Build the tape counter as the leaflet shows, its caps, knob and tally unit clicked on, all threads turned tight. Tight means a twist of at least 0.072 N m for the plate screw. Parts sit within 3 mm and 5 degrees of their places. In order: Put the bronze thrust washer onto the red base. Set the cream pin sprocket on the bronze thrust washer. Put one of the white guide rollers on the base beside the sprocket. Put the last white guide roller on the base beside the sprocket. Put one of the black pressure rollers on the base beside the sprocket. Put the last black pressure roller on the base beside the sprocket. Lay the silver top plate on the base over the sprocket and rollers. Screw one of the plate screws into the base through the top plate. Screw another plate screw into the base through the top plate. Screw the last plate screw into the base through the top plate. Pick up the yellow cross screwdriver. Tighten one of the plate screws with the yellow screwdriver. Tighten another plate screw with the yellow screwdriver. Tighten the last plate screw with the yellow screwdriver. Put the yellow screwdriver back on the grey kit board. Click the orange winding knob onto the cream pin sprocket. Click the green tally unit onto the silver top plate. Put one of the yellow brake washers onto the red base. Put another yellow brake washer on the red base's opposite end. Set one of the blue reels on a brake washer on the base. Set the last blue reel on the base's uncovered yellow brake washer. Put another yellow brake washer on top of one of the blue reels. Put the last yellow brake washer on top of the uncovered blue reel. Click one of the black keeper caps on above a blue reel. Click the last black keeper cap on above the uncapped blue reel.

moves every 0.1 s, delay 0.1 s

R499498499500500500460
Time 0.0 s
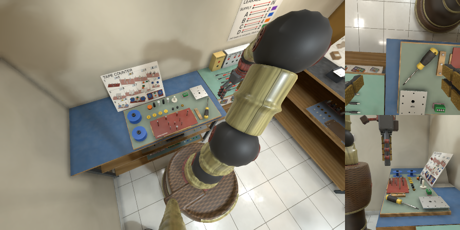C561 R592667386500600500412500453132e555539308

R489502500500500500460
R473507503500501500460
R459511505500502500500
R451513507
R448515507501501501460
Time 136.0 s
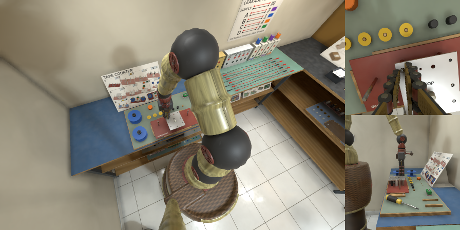C561 R489707364500600500597500522008e514549315

R501499500500500500497
R500499500500514500500
R499499500500537501500
R498499500500553501500
R498499501500559500500
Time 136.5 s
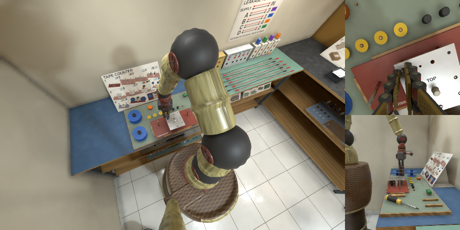C561 R489707365500600500599500486008e513549315

R499499501500559500500
R499499502501559500500
R500499502500560500500
R501499502500560500500
R501499502500559500500
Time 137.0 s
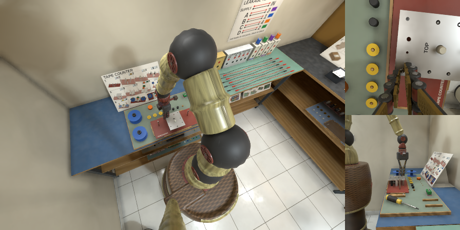C561 R487707366500600500530500405008e513550316

R502499502501559500500
R503499502501559500500
R503499502500559501500
R504499501500559501500
R504499501500559500500
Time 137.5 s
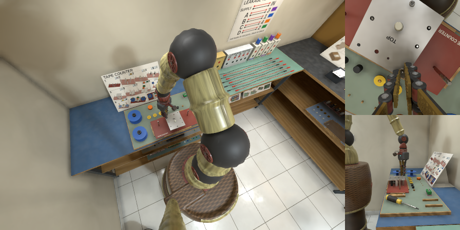C561 R488707367500600500427500432008e513550316

R504499500500559500500
R504499499500559500500
R504499498500559500500
R504499498500560500500
R504499497500560500500
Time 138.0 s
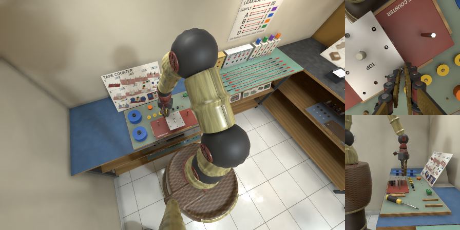C561 R489707367500600501407500536008e514550316

R503499497500559500500
R502499496500559500500
R502499496500559500500
R501499496500559500500
R500499496500559500500
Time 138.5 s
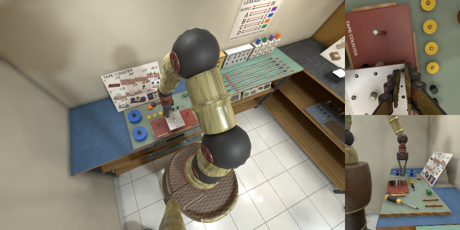C561 R490707366500600501492499600008e514549316

R500499496500559500500
R499499496500559500500
R499499497500546501500
R500499499500522501500
hold
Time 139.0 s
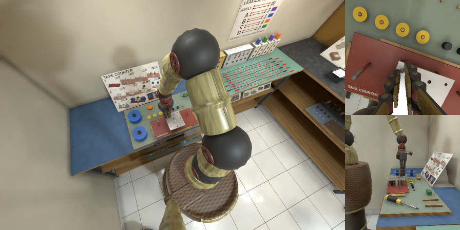C561 R490707365500600501578500563008e514549315

hold
R501499499500500500506
hold
hold
hold
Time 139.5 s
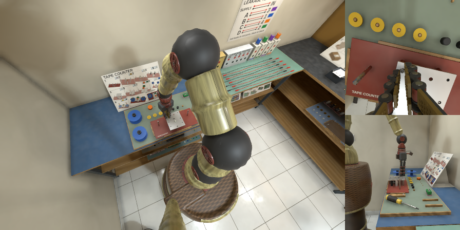C561 R490707365500600501579500562008e514549315

hold
hold
R501499500500495500500
R501498501500475500500
R502498502500453500500
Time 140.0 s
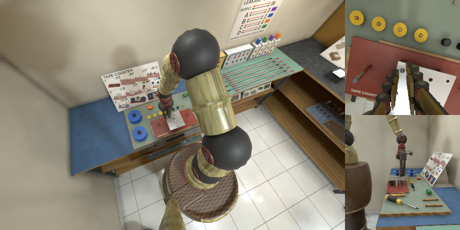C561 R490707365500600500568500574014e514549315

R502498503500443500500
R501498503500441500500
R501498502500441500500
R500498502500441500500
R499498502500441500500
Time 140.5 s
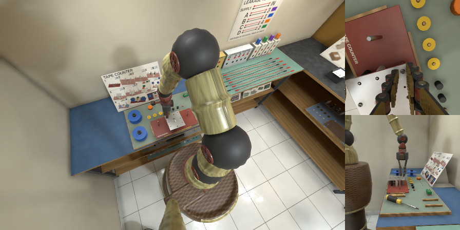C561 R490707366500600501465500594014e514549316

R499498501500441500500
R500498500500440500500
R500498500500440500500
R499499500500441500500
R499499499499441500500
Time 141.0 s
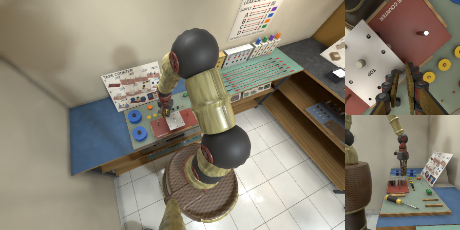C561 R489707367500600501400500508014e514550316

R499499499499441500500
R499499499500441500500
R500499498500441500500
R500498498500441500500
R500498498500441500500
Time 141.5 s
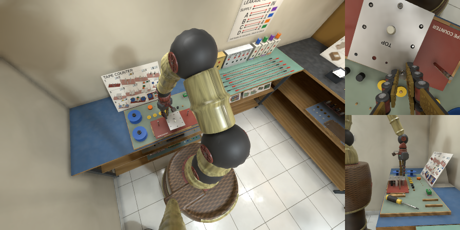C561 R488707366500600500449500414014e513550316

R500499498500441500500
R501499498500441500500
R501499497500441500500
R501499497500441500500
R502499497500440500500
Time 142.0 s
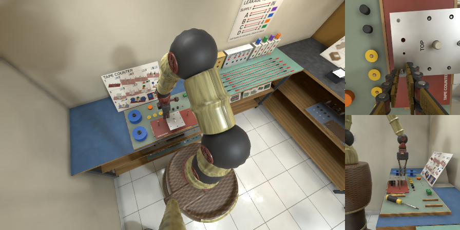C561 R488707365500600501555500417014e513549315

R503499497500440500500
R503499498500441500500
R504499498500441500500
R504499499499445500500
R503499499499466500500
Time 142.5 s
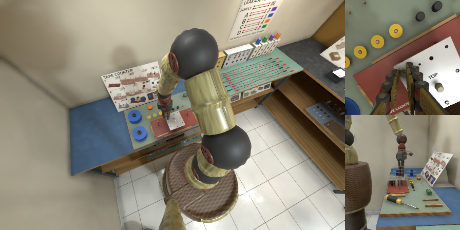C561 R489707365500600500599500512014e513549315

R501499500500488500500
hold
hold
R501498499500501501493
hold
